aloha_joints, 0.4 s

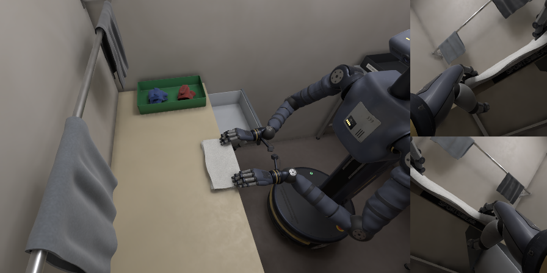R joints 16 32 -43 106 -53 -40 86, 607 -137 788, 81 10 -57, 57 3 82, 70, tips 15 5 124, 21 90 125, 4 90 125, -13 90 122, -28 91 108. L joints 19 20 -52 103 -59 -54 82, 596 62 789, 82 -1 -57, -57 -3 -82, 70, tips 15 -5 124, 21 -90 125, 4 -90 125, -13 -89 122, -28 -92 108. Torso joints 576. Base. Camera 814 494 1636, -10 -64 -76, -99 15 0
[0.338, 0.341, -0.903, 1.796, -1.027, -0.945, 1.438, 0.73, 0.015, -0.005, 0.124, 0.021, -0.090, 0.125, 0.004, -0.090, 0.125, -0.013, -0.089, 0.122, -0.028, -0.092, 0.108, 0.280, 0.550, -0.757, 1.851, -0.930, -0.697, 1.509, 0.73, 0.015, 0.005, 0.124, 0.021, 0.090, 0.125, 0.004, 0.090, 0.125, -0.013, 0.090, 0.122, -0.028, 0.091, 0.108, 0.576, 0.000, 0.000, 0.000]

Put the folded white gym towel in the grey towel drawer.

[0.317, 0.345, -0.907, 1.820, -1.039, -0.956, 1.435, 0.72, 0.015, -0.005, 0.124, 0.021, -0.089, 0.125, 0.004, -0.089, 0.125, -0.013, -0.089, 0.122, -0.027, -0.091, 0.109, 0.254, 0.561, -0.754, 1.879, -0.938, -0.707, 1.507, 0.72, 0.015, 0.005, 0.124, 0.020, 0.089, 0.125, 0.005, 0.088, 0.125, -0.013, 0.089, 0.122, -0.028, 0.091, 0.108, 0.576, 0.000, 0.000, 0.000]
